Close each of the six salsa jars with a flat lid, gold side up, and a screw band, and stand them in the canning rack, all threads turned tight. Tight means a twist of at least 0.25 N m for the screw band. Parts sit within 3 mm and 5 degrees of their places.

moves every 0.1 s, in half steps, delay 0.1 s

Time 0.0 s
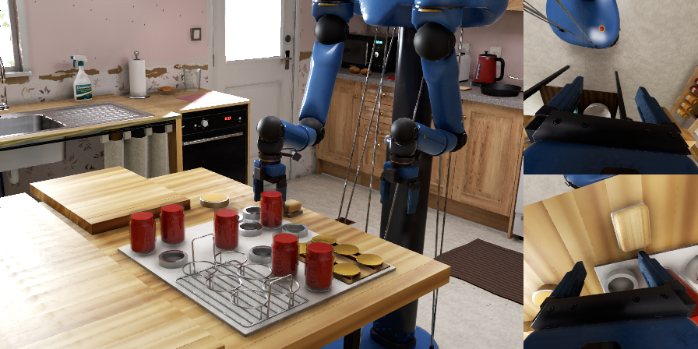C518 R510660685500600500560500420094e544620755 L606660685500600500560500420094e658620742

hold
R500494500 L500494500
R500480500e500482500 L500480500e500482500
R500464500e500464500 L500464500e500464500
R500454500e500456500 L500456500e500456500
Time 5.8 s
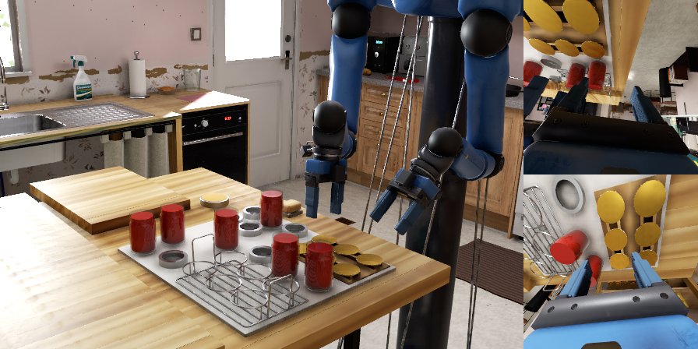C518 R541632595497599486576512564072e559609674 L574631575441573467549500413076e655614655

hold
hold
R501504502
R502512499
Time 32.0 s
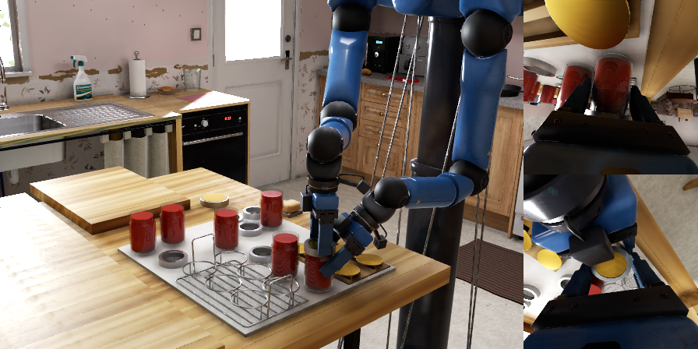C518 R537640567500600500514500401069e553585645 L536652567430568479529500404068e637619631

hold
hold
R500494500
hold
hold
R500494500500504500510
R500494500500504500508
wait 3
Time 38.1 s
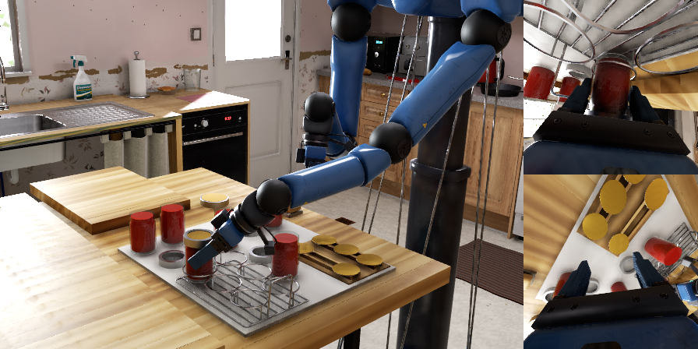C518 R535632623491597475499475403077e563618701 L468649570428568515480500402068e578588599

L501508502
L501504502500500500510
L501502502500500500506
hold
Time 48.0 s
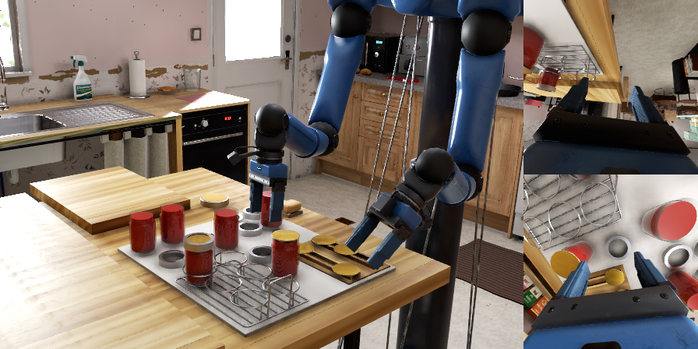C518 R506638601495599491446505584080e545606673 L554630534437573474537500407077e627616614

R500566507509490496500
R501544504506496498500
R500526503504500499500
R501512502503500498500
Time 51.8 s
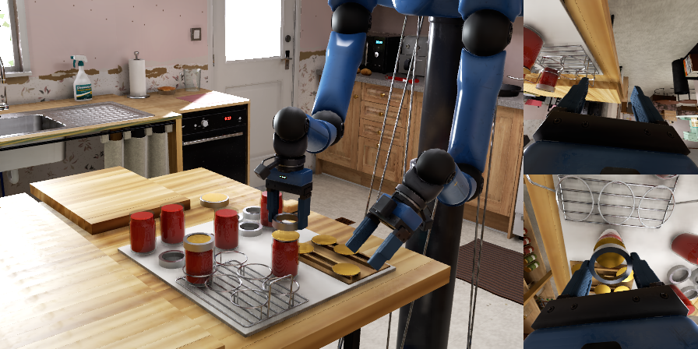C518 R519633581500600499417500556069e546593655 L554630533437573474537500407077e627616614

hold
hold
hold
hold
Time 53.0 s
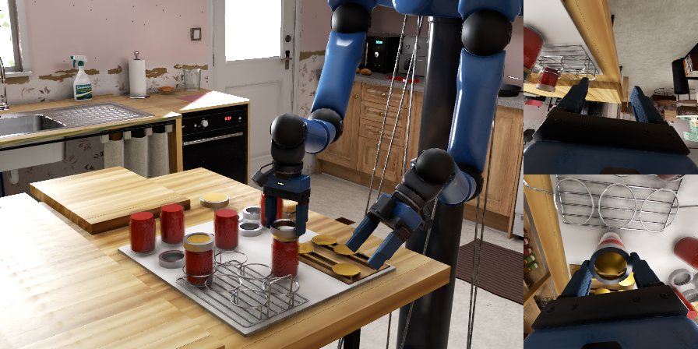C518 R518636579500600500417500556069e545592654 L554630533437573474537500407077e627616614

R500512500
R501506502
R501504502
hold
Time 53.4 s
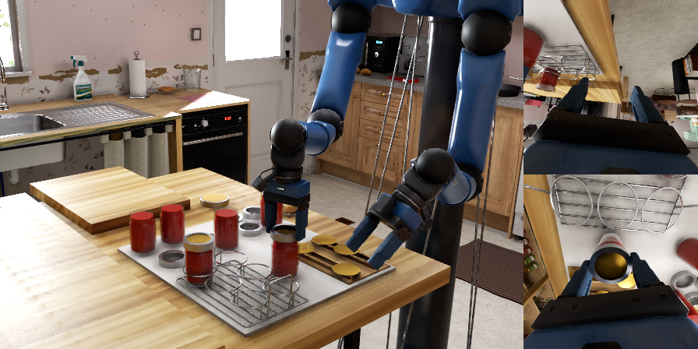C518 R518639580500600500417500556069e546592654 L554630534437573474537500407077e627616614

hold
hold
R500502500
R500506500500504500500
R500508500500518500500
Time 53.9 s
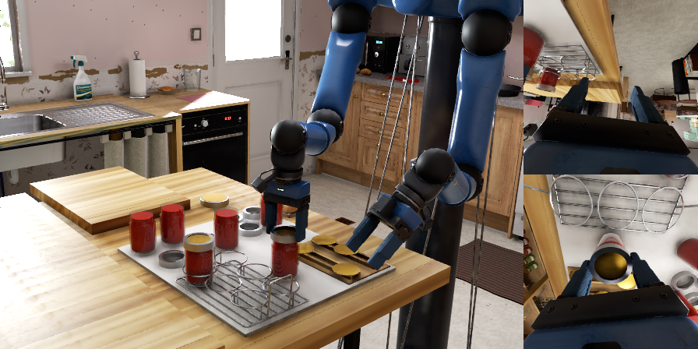C518 R518639579500600500417500556069e546592654 L554630533437573474537500407077e627616614

R500506500500538500500
R498506501500570500500
R498506501500598500500
R498506501502610499500
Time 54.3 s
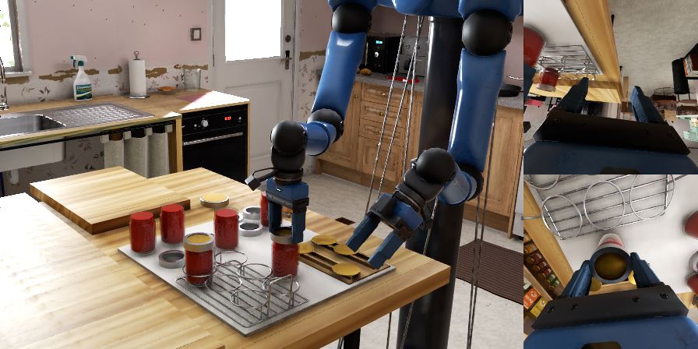C518 R518640579500600499446500584069e546592654 L554630534437573474537500407077e627616614

R500506500502612499500
R500506500500612500500
R500506503500612500500
R500506503502614499500
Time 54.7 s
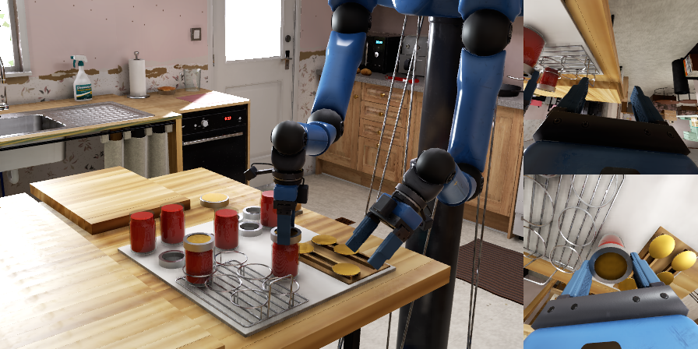C518 R518640579499600500527501596069e546592654 L554630534437573474537500407077e627616614

R500506503502612499500
R500506503500612500500
R500506503500612500500
R500506503502614499500
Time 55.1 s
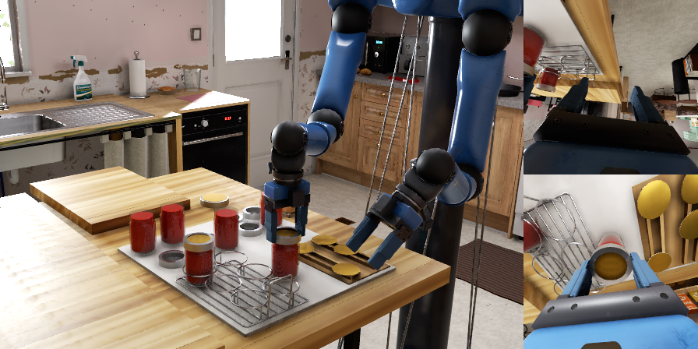C518 R518640579499600500590501543069e546592654 L554630534437573474537500407077e627616614

R500506503502614499500
R500506503500612500500
R500506503500612500500
R500506503500612500500
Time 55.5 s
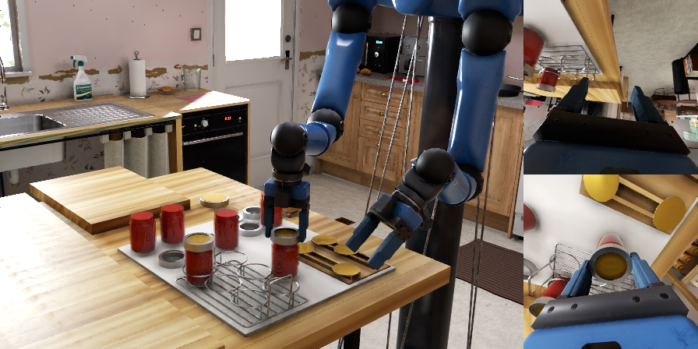C518 R518640579500600500592500461069e546592654 L554630533437573474537500407077e627616614

R500506503500612500500
R501506502500612500500
R501506502500614500500
R501506502500614500500
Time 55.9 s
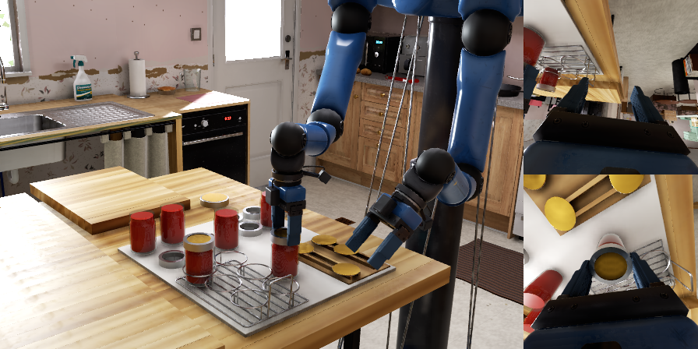C518 R518641579500600500531500405069e546592654 L554630534437573474537500407077e627616614

R501506502500612500500
R501506502500612500500
R500506503500612500500
R500506503500612500500
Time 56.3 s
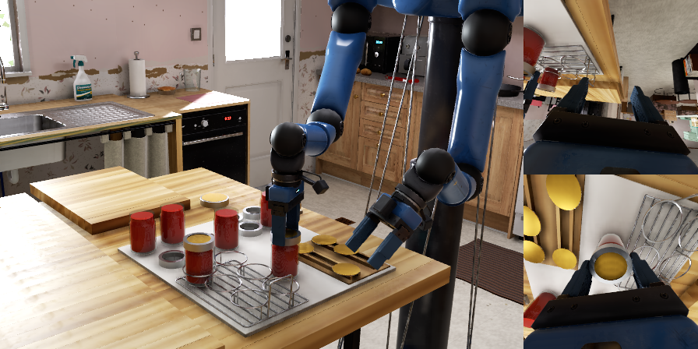C518 R518641579500600500449500414069e546592654 L554630534437573474537500407077e627616614

R501506502500612500500
R501506502500610500500
R501506502500604500500
R501506502500578500500
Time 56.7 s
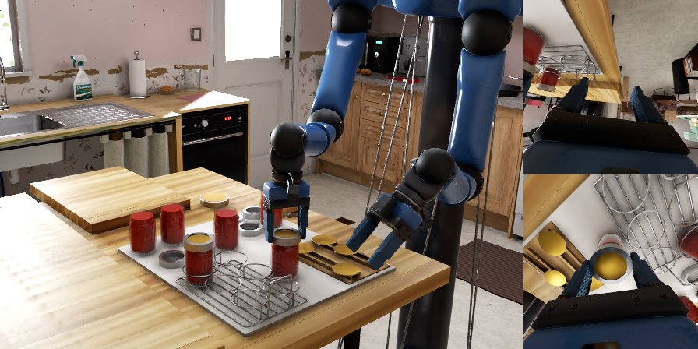C518 R518641579500600500402500480069e546592654 L554630534437573474537500407077e627616614

R501506502500546500514
R501506502500522500500
hold
hold
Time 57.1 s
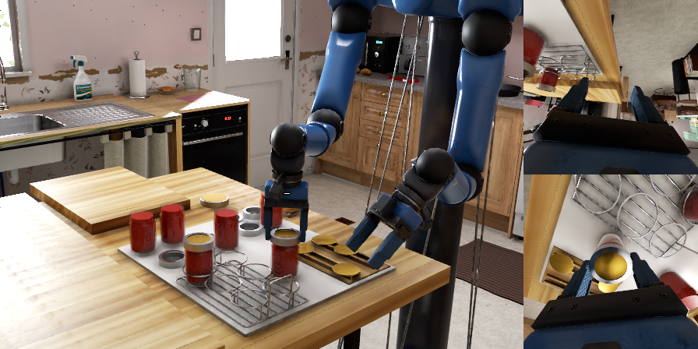C518 R518641579500600500401500511070e546592654 L554630534437573474537500407077e627616614

R500502500
hold
R500496500
R501488502500494500500 L498500507
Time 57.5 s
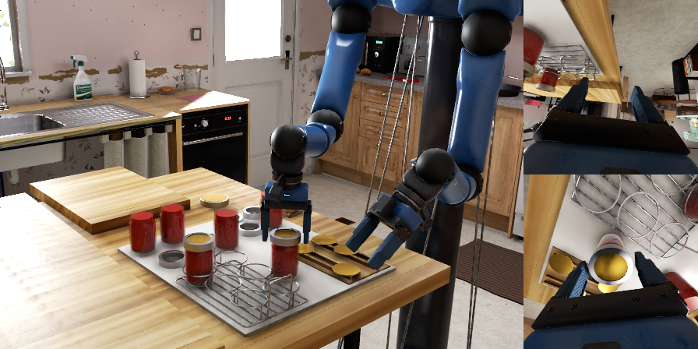C518 R518642579500600500401500511083e546593654 L554630533437573474537500407077e627616614

R501478502500486500500 L495502516
R500476500500466500500 L487508539500506503500
R500480500500442500500 L479514563500512503500
R498486501500420500500 L469520587500518503500
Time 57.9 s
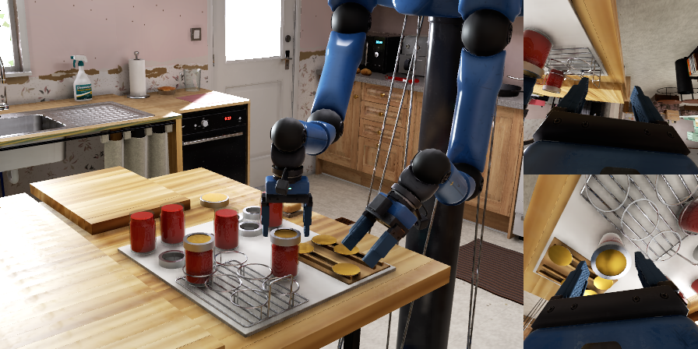C518 R518638579500600500400500491083e546592654 L551632540435572476534500406077e628617616

R498492501500404500500 L463522601499524506500
R501496502500398500500 L462524607499526506500
R501500502500396500500 L463522606499524506500
R501500502500396500500 L468520595499522506500
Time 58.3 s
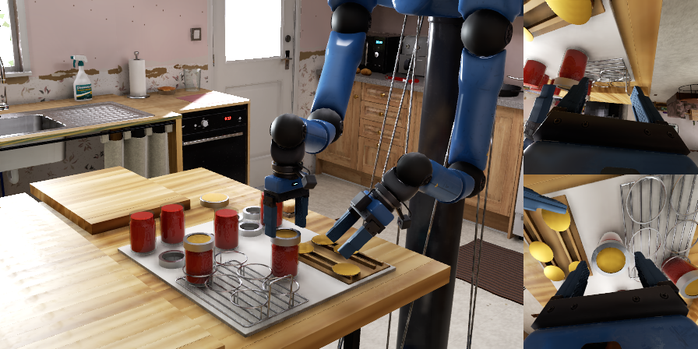C518 R518636580500600500432500427083e545592654 L543637562430570487518500402077e633619627

R500500500500398500500 L473518582499520506500
R500500500500398500500 L479514563
R500500500500396500500 L485510543501504502500
R500500500500396500500 L490506524
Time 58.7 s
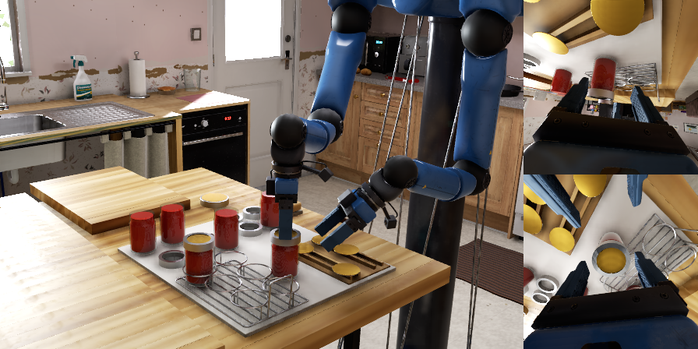C518 R518636580500600500504500400083e545592654 L538640578427568495507500400077e638619633

R500500500500396500500 L497504512
R500500500500396500500 L499502506
R500500500500396500500
R500500500500396500500
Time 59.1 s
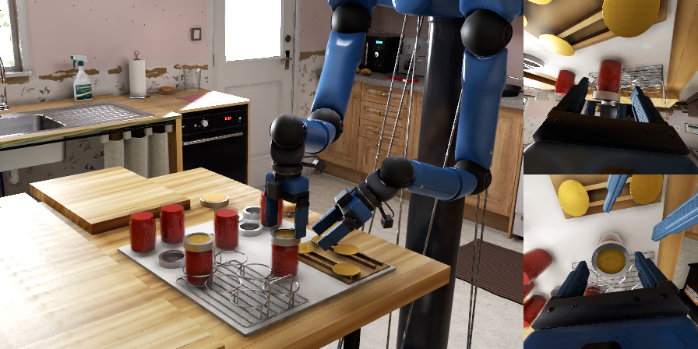C518 R518636580500600500574500433083e545592654 L537641581427568495506500400077e640619634

R500498500500396500500
R501498502500396500500
R501500502500398500500
R500500500500398500500
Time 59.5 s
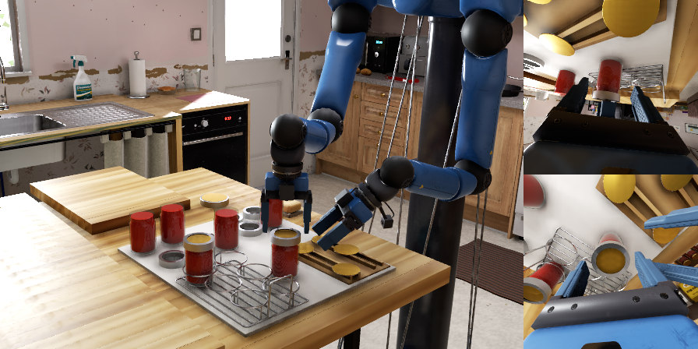C518 R518636580500600500600500506083e545592653 L537641581427568495506500400077e640619634

R500500500500396500500
R500500500500396500500
R500500500500396500500
R500498500498396501500
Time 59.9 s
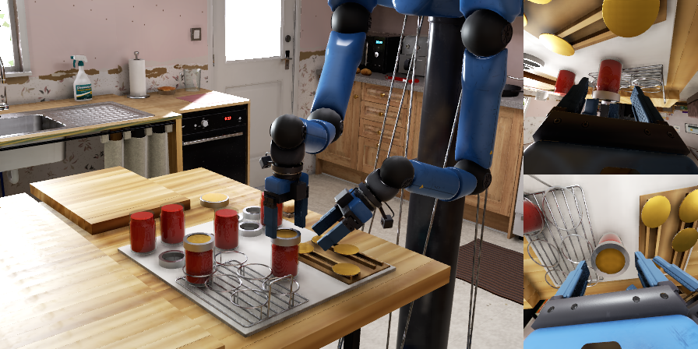C518 R518636580500600500566500575083e545592653 L537641581427568495506500400077e640619634

R500498500498398501500
R501500502500402500500
R501500502500410500500
R500500500500436500500
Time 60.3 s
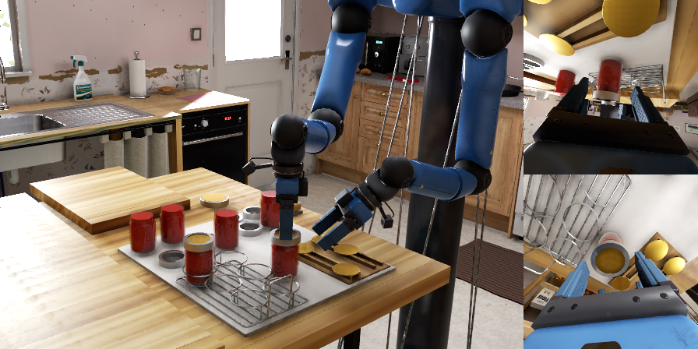C518 R518636580500600500495500600083e546592654 L537641581427568495506500400077e640619634

R500500500500464500500
R500498500500484500500
hold
hold
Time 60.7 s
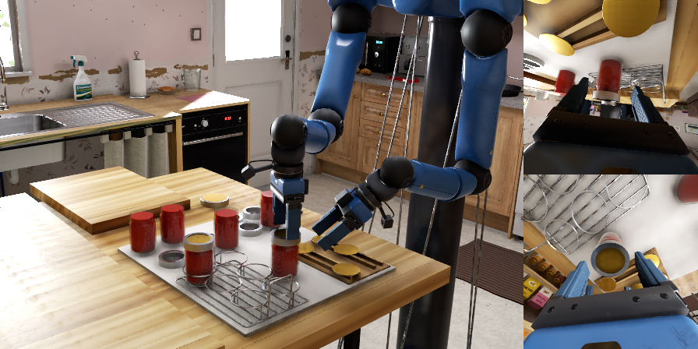C518 R518636580500600500470500596083e546592654 L537641581427568495506500400077e640619634

hold
R500506500
R499514498
R499514498
R500510500500500500477
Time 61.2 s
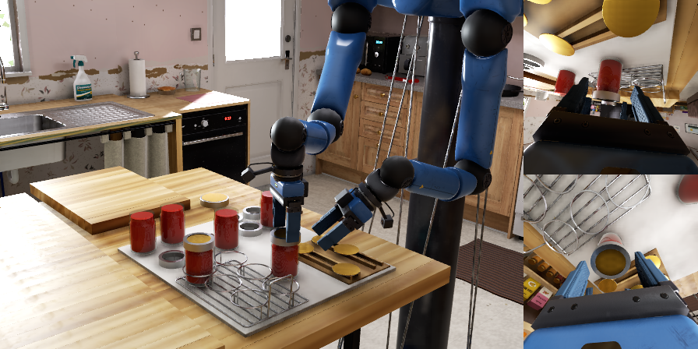C518 R518638579500600500471500596083e545592654 L537641581427568495506500400077e640619634

hold
hold
hold
hold
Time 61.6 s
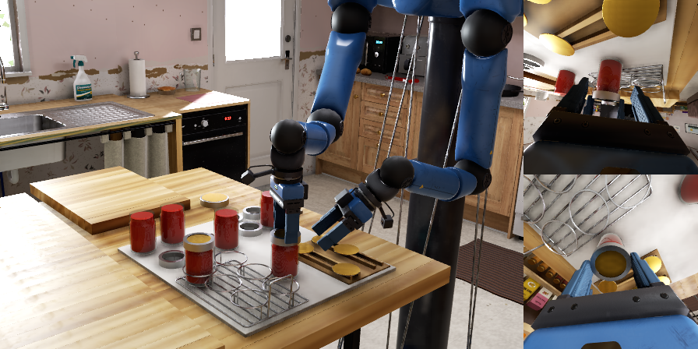C518 R518639579500600500471500596069e546592654 L537641581427568495506500400077e640619634

hold
R500500500500504500500
R500502500500518500500
R500504500500538500500
R500504500500570500500
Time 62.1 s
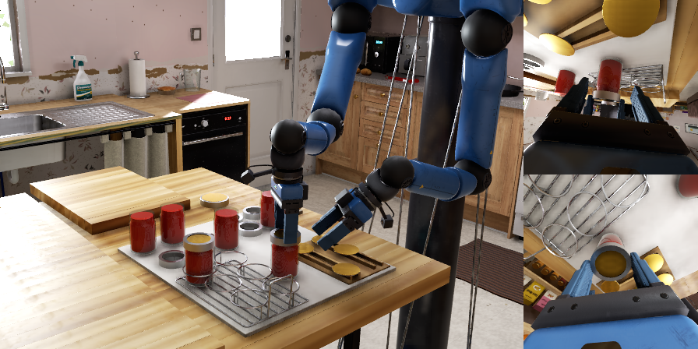C518 R518639579500600500480500598068e545592654 L537641581427568495506500400077e640619634

R500506500500596500500
R500506500500606500500
R500506500500610500500
R500506500500612500500
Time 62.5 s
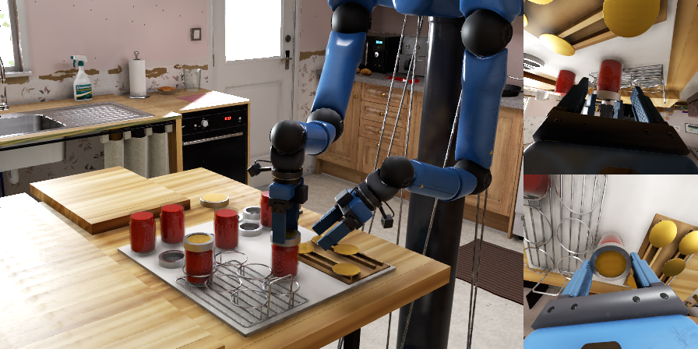C518 R518639579500600500549500587068e545592653 L537641581427568495506500400077e640619634

R500506500500610500500 L497500500
R500506500500610500500 L492508499
R500506500500610500500 L480520497
R500506500500612500500 L462534495
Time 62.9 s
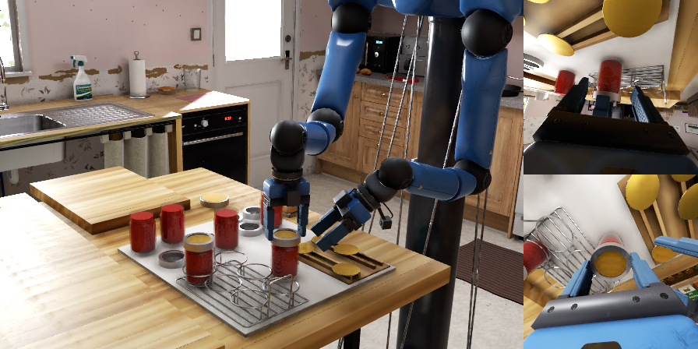C518 R518639579500600500598500521068e545592654 L536642581427568495506500400077e639619633

R500504500500612500500 L445542496
R500504500500610500500 L438538496
R500504500500610500500 L440528496
R500504500502610499500 L452516495
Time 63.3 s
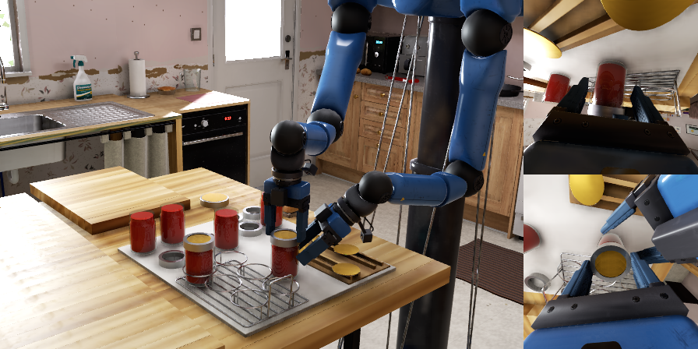C518 R518640579500600500581500441069e546592654 L524651580427568495506500400077e633619629

R498504501502600499500 L466506498
R498504501500574500500 L480502500
R501504502500546500500 L490500500500502500474
R501504502500522500500 L497500500
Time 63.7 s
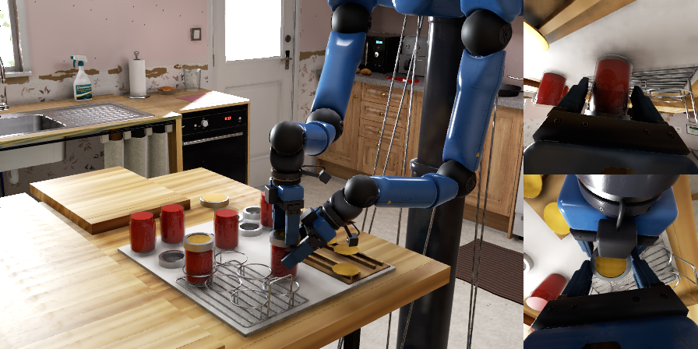C518 R518640579500600500529500404069e545592654 L517652579427568496506500400077e627618625

hold
hold
L499500498
hold
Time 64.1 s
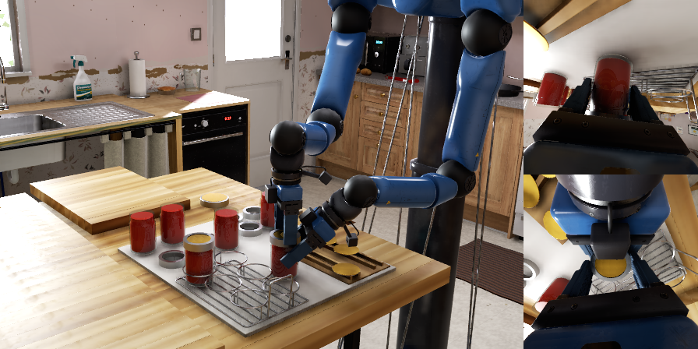C518 R518640579500600500523500403068e545592654 L517652579427568496505500400067e627618625

R500504500500502500500
R500502500500516500500
R500502500500532500500
R502500499500542500500
R502500499500544500500
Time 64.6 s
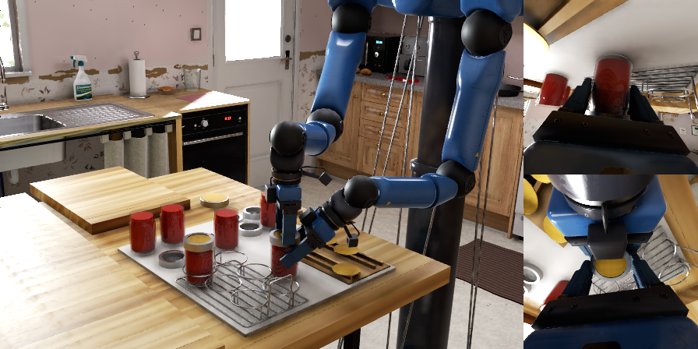C518 R518640579500600500514500401069e545592654 L517652579427568498503500400067e627618625

R502498499500538500500
R500498500500530500500
R497498500500520500500
hold
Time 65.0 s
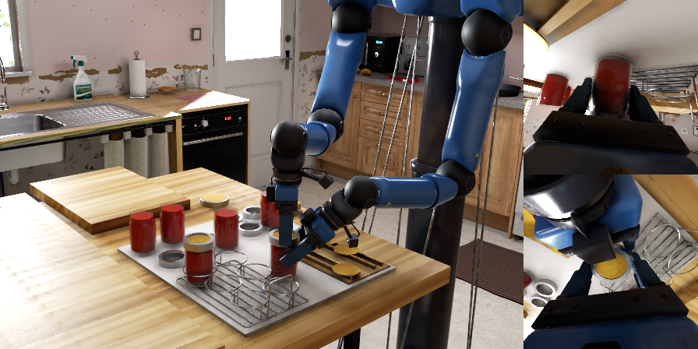C518 R519640579500600500490500400070e546592654 L517652579427568498503500400066e626618625

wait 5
R498498501
hold
hold
R498498501500504500510
R498498501500504500508
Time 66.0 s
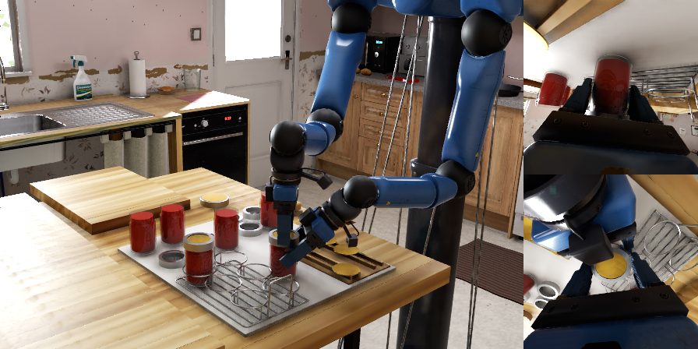C518 R518640579500600500488500401070e545592654 L517652579427568498503500400066e626618625

hold
hold
hold
hold
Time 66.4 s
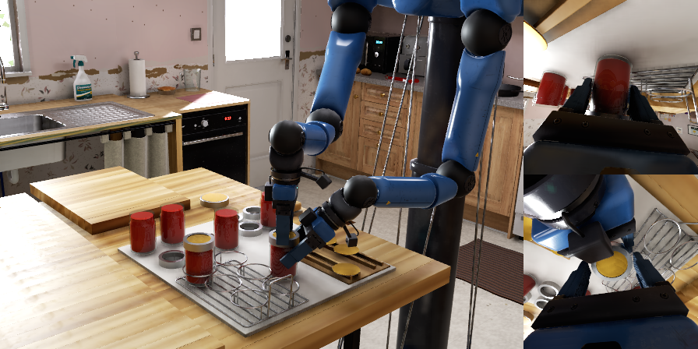C518 R518640579500600500486500401078e545592654 L517652579427568496506500400066e627618625

R502496499
R502490499
R501480504498500501500
R500470510494500502500
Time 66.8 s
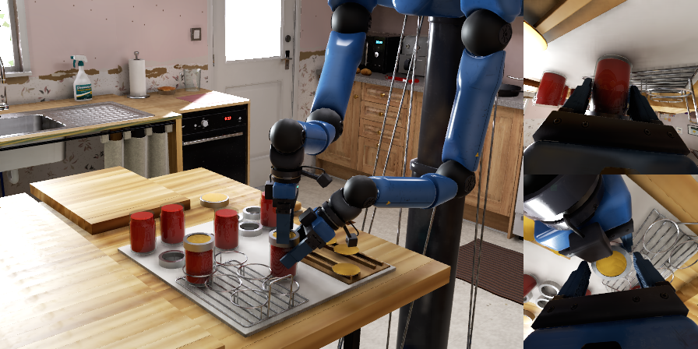C518 R518638579500600500486500401078e545592653 L517652579427568496506500400066e627618625

R498470531488504504500
R494476564480508507500
R493486589480510507500 L501496502
R493494599483512507500 L501492502
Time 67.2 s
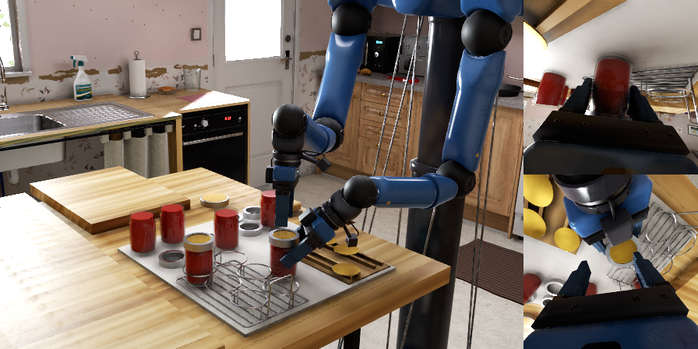C518 R517632589496599488482488402078e547600663 L517652579427568496505500400066e627618625

R493500596489512505500 L500474500
R496502590495510504500 L499448498
R496502572497508502500 L495424496500502500500
R497502554 L492406493500504500500
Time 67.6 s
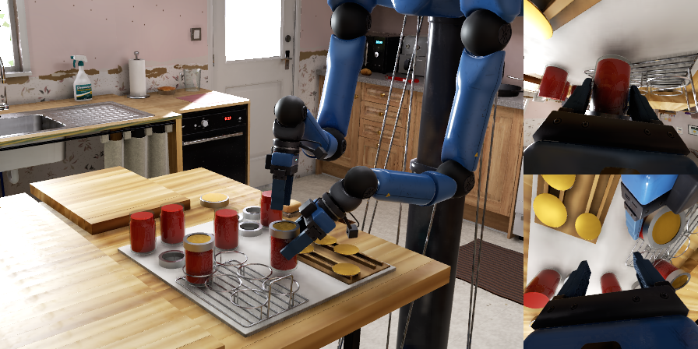C518 R516632609491598481475479405078e552611682 L517645579427568496505500400066e626618625

R499502536 L483402487498506501500
R499502518 L470408480500506503500
R500502507 L456428467501506502500
L443458455500506500500
